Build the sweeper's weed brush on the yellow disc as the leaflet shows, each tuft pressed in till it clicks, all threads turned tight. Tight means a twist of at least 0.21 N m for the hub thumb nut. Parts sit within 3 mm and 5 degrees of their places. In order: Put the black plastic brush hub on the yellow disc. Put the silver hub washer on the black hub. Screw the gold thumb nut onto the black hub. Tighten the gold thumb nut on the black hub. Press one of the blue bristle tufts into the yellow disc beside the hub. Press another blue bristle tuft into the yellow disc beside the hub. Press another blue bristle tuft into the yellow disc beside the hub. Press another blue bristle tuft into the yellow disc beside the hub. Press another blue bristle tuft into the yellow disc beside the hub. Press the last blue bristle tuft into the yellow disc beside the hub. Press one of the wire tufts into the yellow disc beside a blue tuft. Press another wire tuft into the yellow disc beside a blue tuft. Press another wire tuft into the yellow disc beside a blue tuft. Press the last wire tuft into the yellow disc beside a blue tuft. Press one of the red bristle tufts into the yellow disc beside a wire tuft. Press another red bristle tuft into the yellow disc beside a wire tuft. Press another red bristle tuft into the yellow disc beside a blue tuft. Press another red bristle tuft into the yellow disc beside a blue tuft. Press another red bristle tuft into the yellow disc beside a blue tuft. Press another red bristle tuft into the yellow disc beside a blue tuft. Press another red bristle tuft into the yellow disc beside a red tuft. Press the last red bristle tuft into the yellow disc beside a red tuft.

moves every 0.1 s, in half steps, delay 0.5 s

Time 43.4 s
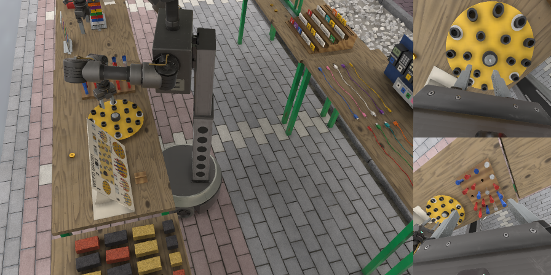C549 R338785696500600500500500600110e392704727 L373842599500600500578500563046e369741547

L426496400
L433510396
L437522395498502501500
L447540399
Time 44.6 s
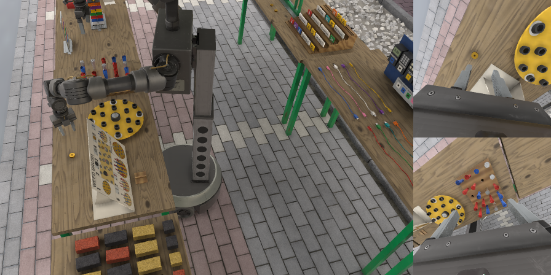C549 R338784696500600500500500600110e392703727 L335849547500600500581500558046e378747517

L501528502
L499510503
L499506503
hold
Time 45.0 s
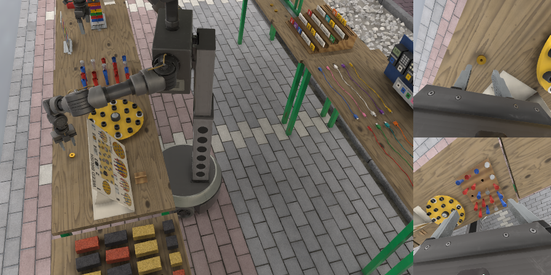C549 R338785696500600500500500600110e392703727 L334867542501600500582499558046e377760518

hold
hold
L501520497
L500540496
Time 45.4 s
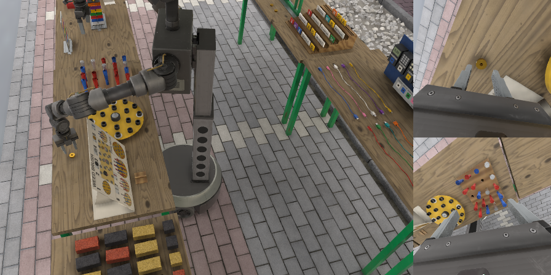C549 R338785696500600500500500600110e392703727 L334873543500600500582500557046e377766520

L502550496
L499544498
L500534500
L500522500
L501510502
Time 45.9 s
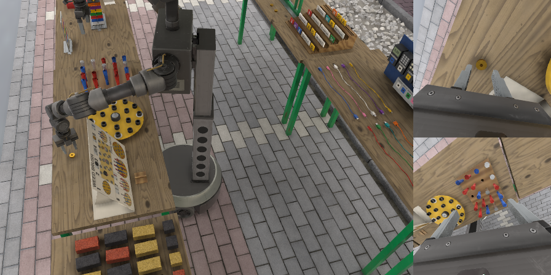C549 R338784696500600500500500600110e392703727 L333876543500600500582500557046e377769521

L500504500
hold
L500500500500500500468
hold
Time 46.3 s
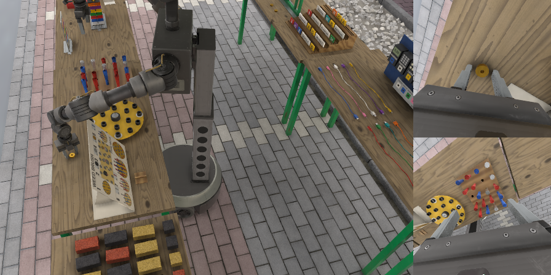C549 R338785696500600500500500600110e392703727 L333884542500600500582500557046e377774523

hold
hold
hold
hold
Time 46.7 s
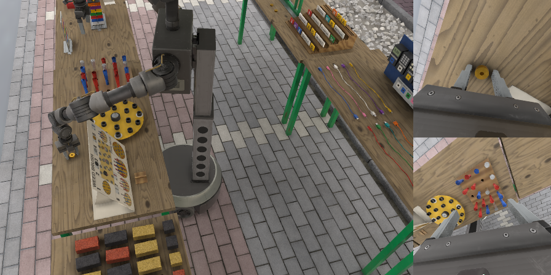C549 R338785696500600500500500600110e392703727 L333885542500600500582500557046e377775523

hold
hold
L497466511500496500500
L494434528500494500500
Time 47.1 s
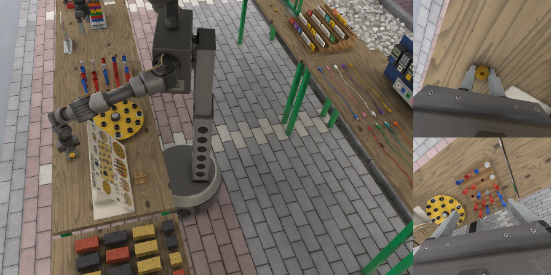C549 R338785696500600500500500600110e392703727 L333885542500600500582500557029e377775523

L486418558500494500500e482446516
L485434582499494498500e476454545
L481446601499494498500
L482456608500494500500
L487464609500494500500
L494468612500494500500
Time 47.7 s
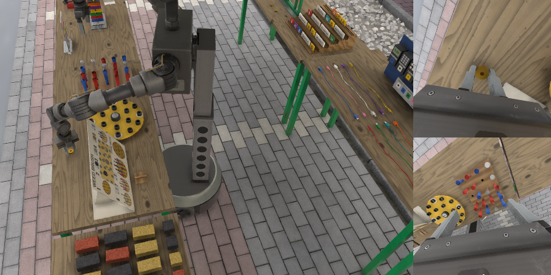C549 R338785696500600500500500600110e392703727 L332877546499600500581500559029e376771522

L505470610500494500500
L520470608500494500500
L539470601500494500500e493484546
L557470592502494499500e493480535
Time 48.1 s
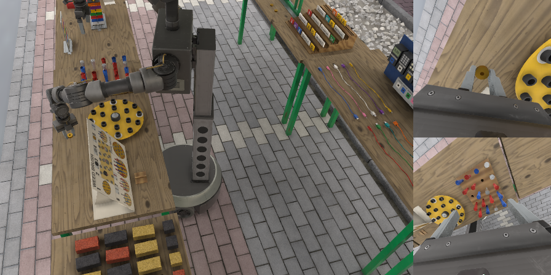C549 R338785696500600500500500600110e392703727 L329867565500600500578500562029e372764533

L576470577502494499500
L592472561502494499500
L603472545500494500500
L609474531499492498500
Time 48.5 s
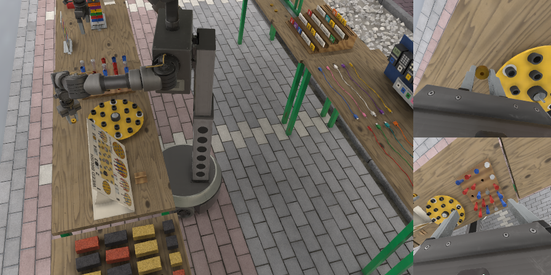C549 R338785696500600500500500600110e392703727 L332860589500600500575500566029e368762549

L610476521499492498500e499490498
L614482517501494497500e497470507
L613496512502494499500e496480517
L609510508501494497500e496500524
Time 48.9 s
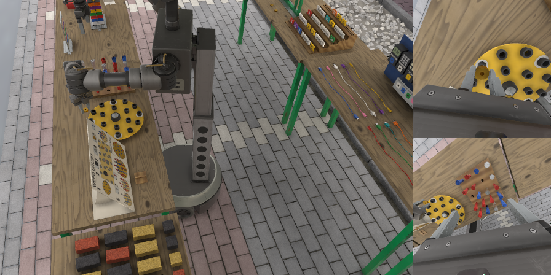C549 R338785696500600500500500600110e392703727 L347855601500600500573500569029e368759551

L579534505499496498500e498530520
L539546502e501544516
L512540500e501538506
L502526499e502524499
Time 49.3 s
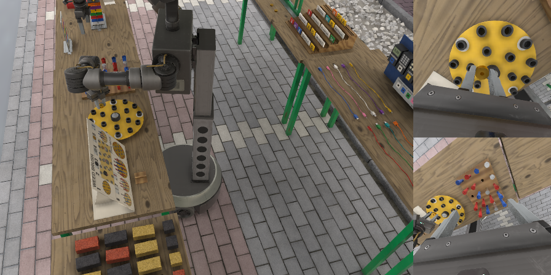C549 R338784696500600500500500600110e392704727 L369851605500600500569500572029e368757550

L502514499e501512502
Le500502500
hold
L500500500
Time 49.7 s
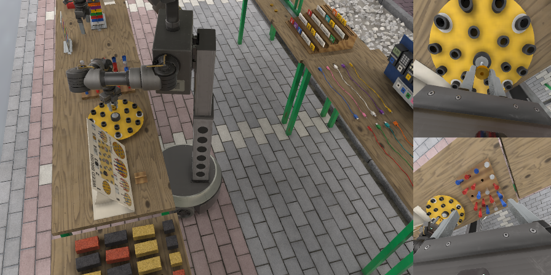C549 R338784696500600500500500600110e392703727 L382858607500600500567500574029e368762554

hold
hold
hold
L500504500
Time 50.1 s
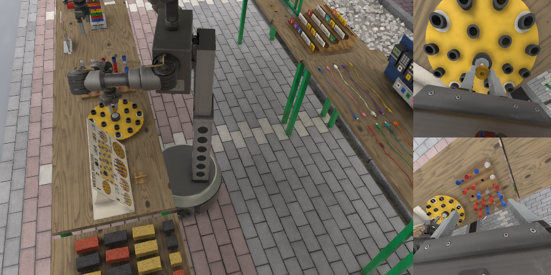C549 R338785696500600500500500600110e392703727 L382860606500600500567500574029e368763554

L500510500
L500514500
L500514500
L500512500
L502510499
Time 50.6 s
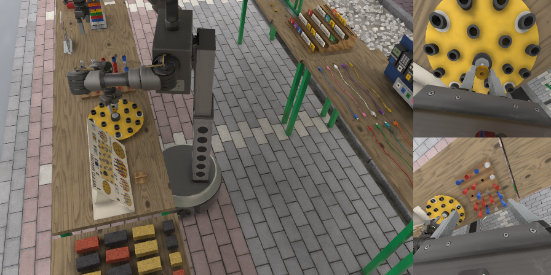C549 R338785696500600500500500600110e392703727 L382860606500600500567500574029e368764554

hold
hold
L500500500
hold
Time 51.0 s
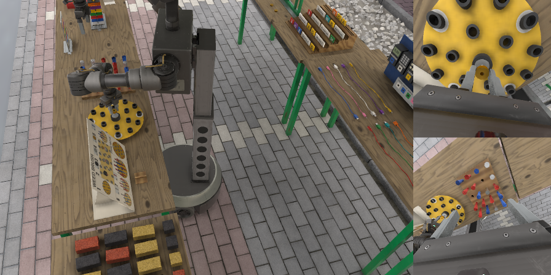C549 R338785696500600500500500600110e392703727 L382862606500600500568500574029e368766554

hold
L500506500
L500512500
L500516500
L500514500
hold
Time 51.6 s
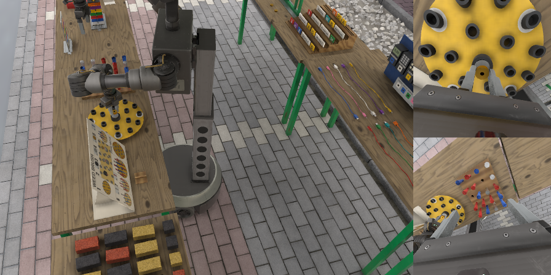C549 R338785696500600500500500600110e392703727 L382864606500600500567500574029e368767554

L500504500500508500500
L500504500500546500500
L500504500500588500500e497484511
L500504500500614500500
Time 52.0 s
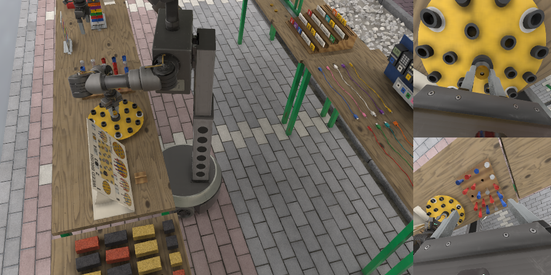C549 R338785696500600500500500600110e392703727 L382867606500600500568500574029e368769555

L500504500500622500500
L500504500500622500500e497484511
L500504500500624500500
L500504500500624500500e497476514
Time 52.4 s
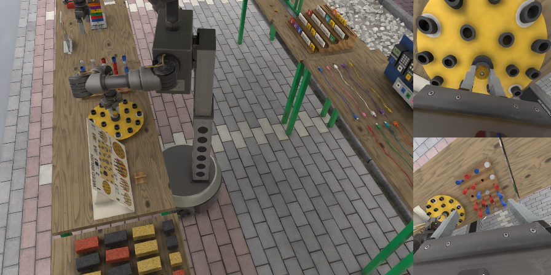C549 R338784696500600500500500600110e392703727 L382867606500600500585500553029e368768555

L500504500502622499500
L500504500502622499500
L500504500500622500500e499480517
L500504500500624500500e499490510
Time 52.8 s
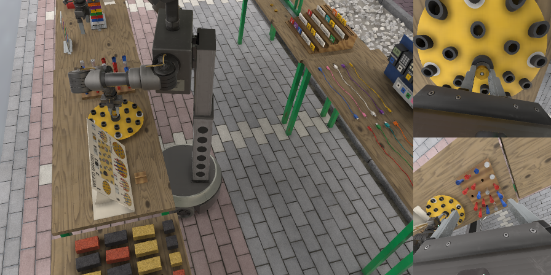C549 R338785696500600500500500600110e392704727 L382867606500600500596500473029e368764558

Re500502500 L500504500500624500500e499500503
L500504500500622500500
Re498500501 L498504501502624499500e501502502
L501504502502622499500e501506497
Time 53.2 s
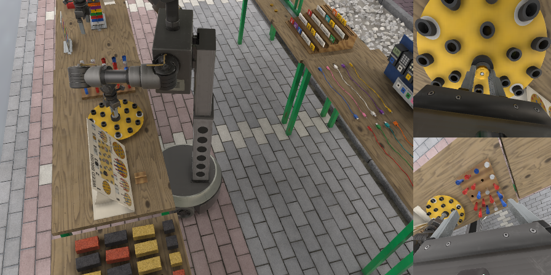C549 R338785696500600500500500600110e392703727 L382867606500600500546500411029e367760560

L501504502500624500500
Re500498500 L501504502502624499500e501508497
L501504502502622499500
L501504502502622499500
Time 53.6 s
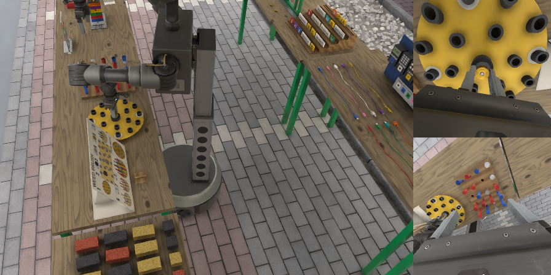C549 R338784696500600500500500600110e392704727 L382867606500600500466500406029e367759561

L501504502502622499500e501506497
L501504502502622499500
L501504502502622499500
Re498500501 L501504502502624499500e501506497
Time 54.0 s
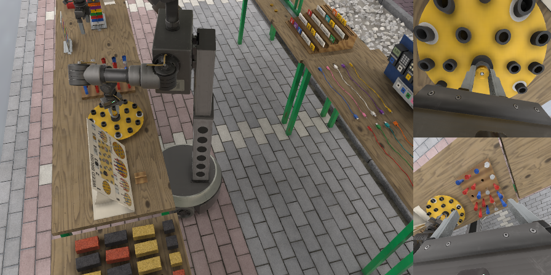C549 R338784696500600500500500600110e392703727 L382867606500600500408500462029e367759561

L501504502500624500500
L501504502500622500500
L501504502500614500500
L501504502500576500500
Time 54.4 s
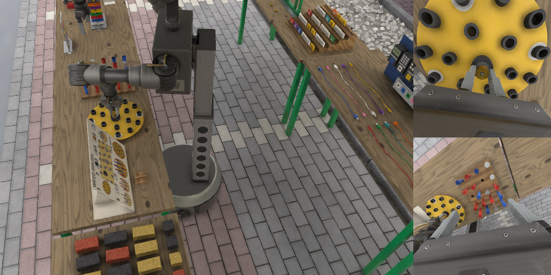C549 R338784696500600500500500600110e392704727 L382867606500600500409500541029e367758562

L501504502500536500500
hold
hold
L501504502499500498510
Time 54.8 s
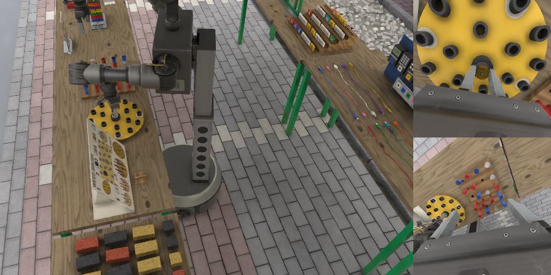C549 R338784696500600500500500600110e392704727 L382867606500600500467500594029e367757563

L501504502499500498508
hold
L500502500
L500500500500494500500
L502498499500456500500
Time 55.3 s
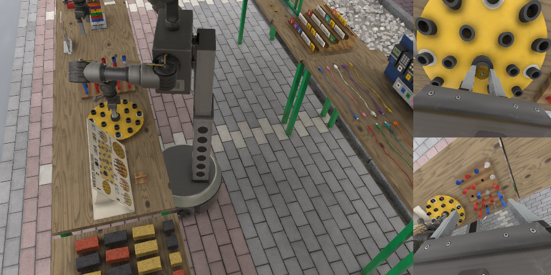C549 R338785696500600500500500600110e392704727 L382867606500600500482500598029e367756563

L502498499500416500500
L500500500500390500500
L499500498500386500500
L499500498500384500500
